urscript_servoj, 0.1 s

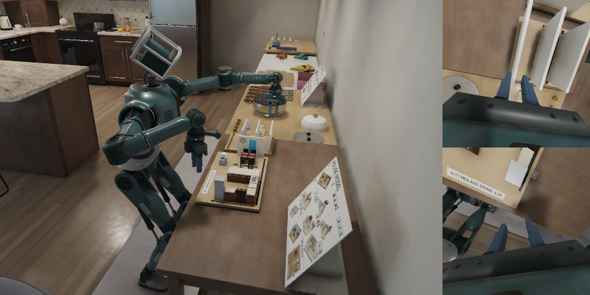R joints 109 81 -91 119 -78 104 3, 350 -358 188, 0 1 -100, 61 -79 -1, 39. L joints 100 36 -96 45 -70 94 100, 604 320 172, -1 -25 -97, -100 0 1, 22. Torso joints 371. Base. Camera 673 -1444 855, -18 87 -46, 98 21 1
servoj([1.8983, 1.4055, -1.5797, 2.0832, -1.3590, 1.8133, 0.0484]) # right
rq_move(165) # right
servoj([1.7499, 0.6330, -1.6779, 0.7829, -1.2166, 1.6401, 1.7396]) # left
rq_move(205) # left
set_torso([0.371])
set_base([0.000, 0.000, 0.0000])

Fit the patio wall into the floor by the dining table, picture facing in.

servoj([1.8954, 1.4080, -1.5819, 2.0860, -1.3622, 1.8089, 0.0477]) # right
servoj([1.7109, 0.6416, -1.7122, 0.8235, -1.1994, 1.5662, 1.7500]) # left
rq_move(196) # left
set_torso([0.373])
